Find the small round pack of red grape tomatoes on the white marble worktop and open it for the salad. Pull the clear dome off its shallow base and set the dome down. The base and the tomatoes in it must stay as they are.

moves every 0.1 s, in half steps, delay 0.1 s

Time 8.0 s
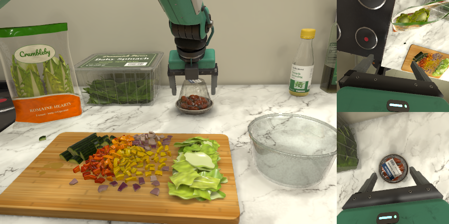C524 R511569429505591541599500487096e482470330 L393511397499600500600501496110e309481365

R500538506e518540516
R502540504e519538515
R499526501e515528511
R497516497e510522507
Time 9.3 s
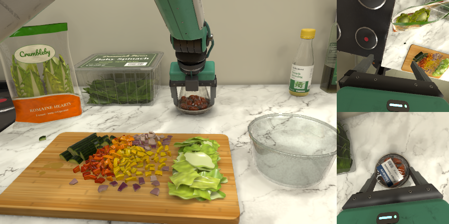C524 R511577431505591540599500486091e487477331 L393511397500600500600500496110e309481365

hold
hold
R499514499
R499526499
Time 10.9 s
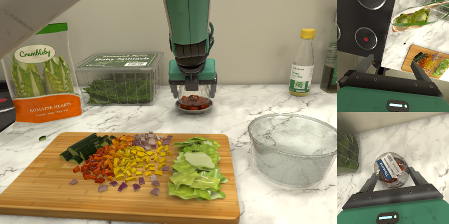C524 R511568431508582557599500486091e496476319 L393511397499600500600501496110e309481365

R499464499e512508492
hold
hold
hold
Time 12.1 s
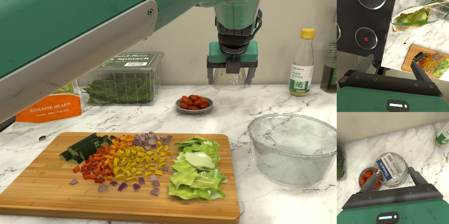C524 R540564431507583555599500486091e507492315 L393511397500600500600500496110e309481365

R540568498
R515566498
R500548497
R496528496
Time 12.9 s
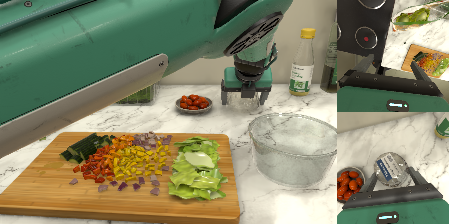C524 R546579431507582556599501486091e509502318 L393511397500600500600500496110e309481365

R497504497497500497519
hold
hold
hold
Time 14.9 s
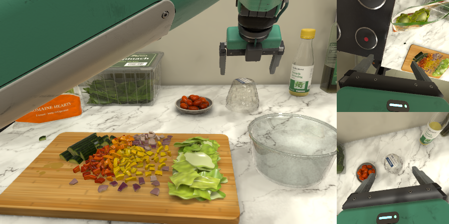C524 R544552420508583556599500486110e511488302 L393511397499600500600501496110e309481365

hold
hold
R497496497
hold
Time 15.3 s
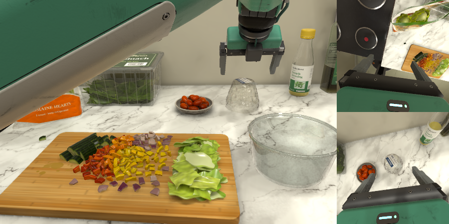C524 R544552420508583556599500486110e511488302 L393511397499600500600501496110e309481365

hold
hold
hold
hold
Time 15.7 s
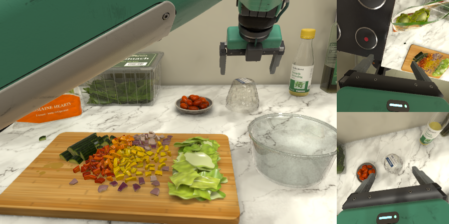C524 R544552420508583556599500486110e511488302 L393511397499600500600501496110e309481365

done
